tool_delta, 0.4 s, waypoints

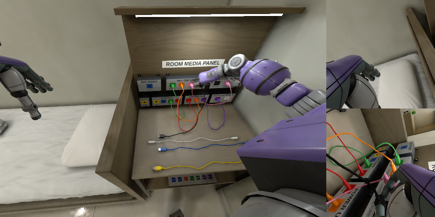R 230 376 568, 0 79 61, -99 7 -8, 6, tips 18 33 106, 18 64 108, 6 45 62, -10 44 55. L -320 188 216, 0 100 0, 45 0 -89, 96, tips 15 12 123, 21 -106 124, 4 -106 125, -13 -107 122. Base. Head -27 46. Camera 1375, 0 72 70, 100 0 0

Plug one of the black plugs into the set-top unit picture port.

R496497505501497501494t500526482i507470478m500500500r500500500 L501498500500500500500 B500500500
